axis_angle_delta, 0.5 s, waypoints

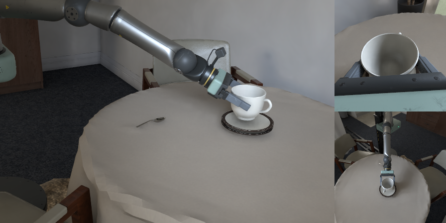R 662 -680 819, 61 -66 -44, -73 -68 0, 100. Base. Camera -193 -1518 1295, 51 76 -41, 84 -54 3

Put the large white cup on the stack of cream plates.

position: 0.3 -0.1 -0.2; rotation: -0.68 -0.22 -0.70 0.4; gripper: 9.0
base: 0.0 0.0 0.0
